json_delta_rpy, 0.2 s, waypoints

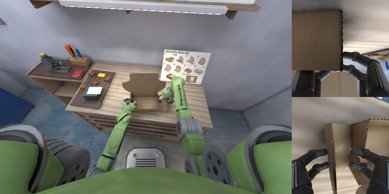R 521 -145 45, -1 24 -97, -4 97 24, 52, tips 19 -36 131, 18 32 131, -18 32 130, -18 -36 131. L 513 138 64, 84 -1 -54, 3 100 2, 5, tips 19 11 130, 18 -11 127, -18 -4 131, -18 6 132. Base. Head 0 57. Camera 82 14 772, 55 -1 -83, 0 -100 1

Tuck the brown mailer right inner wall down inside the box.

{"right": {"position": {"x": 0.7, "y": 19.2, "z": 20.5}, "rotation": {"roll": 4.1, "pitch": 0.5, "yaw": 0.0}, "grip": 0.28, "thumb": {"thumb_x": 0.0, "thumb_y": 5.7, "thumb_z": -0.2}, "index": {"index_x": 0.0, "index_y": 0.2, "index_z": 0.1}, "middle": {"middle_x": 0.0, "middle_y": 0.2, "middle_z": 0.1}, "ring": {"ring_x": 0.0, "ring_y": 6.6, "ring_z": -1.0}}, "left": {"position": {"x": -1.6, "y": 0.0, "z": -15.8}, "rotation": {"roll": 0.1, "pitch": 1.2, "yaw": 0.0}, "grip": 0.00, "thumb": {"thumb_x": 0.0, "thumb_y": -7.7, "thumb_z": -4.3}, "index": {"index_x": 0.0, "index_y": 5.6, "index_z": -1.6}, "middle": {"middle_x": 0.0, "middle_y": 16.2, "middle_z": -9.1}, "ring": {"ring_x": 0.0, "ring_y": -17.5, "ring_z": -10.1}}, "base": {"forward": -0.1, "left": 0.1, "turn_left": 0.0}, "head": {"pan": 0.0, "tilt": -0.1}}
